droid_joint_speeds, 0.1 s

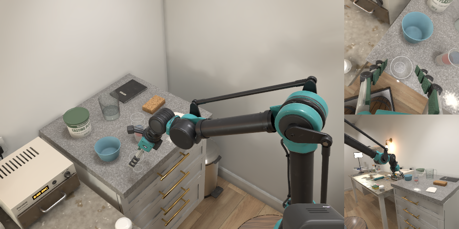R joints -53 12 122 7 62 166, 578 497 75, 20 44 -87, 91 -41 0, 80. Camera -358 395 1093, 75 -4 -66, -8 -100 -4

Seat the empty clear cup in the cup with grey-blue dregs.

[0.00, 0.00, 0.00, 0.00, 0.00, 0.00, 0.51]
